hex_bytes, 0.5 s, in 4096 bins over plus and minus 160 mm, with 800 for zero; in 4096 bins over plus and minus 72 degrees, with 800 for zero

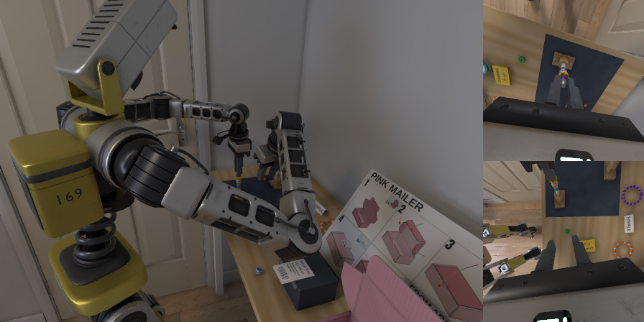R 78 425 783, -20 91 37, 88 0 48, 33. L -9 488 939, 0 100 0, -34 0 94, 12. Base. Camera 648, 0 44 90, 100 0 0

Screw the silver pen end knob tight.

800800800800800800B358008008007FF80094FECC800800800
